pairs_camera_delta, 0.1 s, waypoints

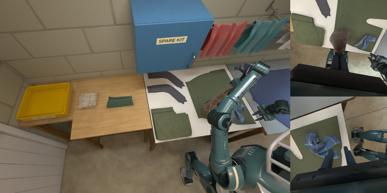R 847 158 996, -3 48 88, 10 87 -47, 33. L 533 -25 797, -3 49 87, 100 -6 7, 2. Base. Camera 1080, 2 -49 -87

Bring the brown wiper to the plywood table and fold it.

R: position x=-1 y=-1 z=+0 rotation rx=-0.4 ry=+0.0 rz=+0.0 grip=-1 | L: position x=-35 y=+14 z=-15 rotation rx=+0.1 ry=-0.6 rz=-0.7 grip=-2 | base forward=+0 left=+0 turn_left=+0.0
